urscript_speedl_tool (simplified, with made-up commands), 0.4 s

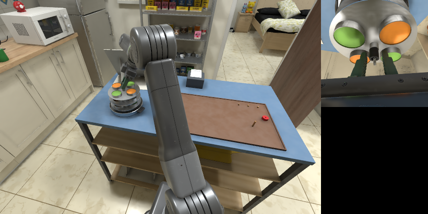R -206 460 708, -49 87 -11, 22 0 -98, 31. Base. Camera 616, 0 66 75, 100 0 0

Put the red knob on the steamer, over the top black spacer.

speedl(in_tool([-0.014, 0.004, -0.051, -0.05, 0.02, -0.07]), a=5)
rq_move(184)
set_base([0.000, 0.000, 0.000])
